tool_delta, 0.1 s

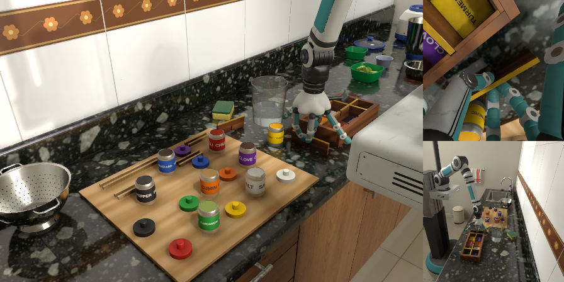R 274 574 1001, 0 100 0, -71 0 -70, 7, tips 0 -12 148, 109 -35 133, 7 9 148, -7 9 148, -113 -37 129. Base. Camera 1463, -2 50 86, 100 3 0

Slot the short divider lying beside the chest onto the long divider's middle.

R500500500500500500495t500526481i498501502m486481483r513483484l506502505
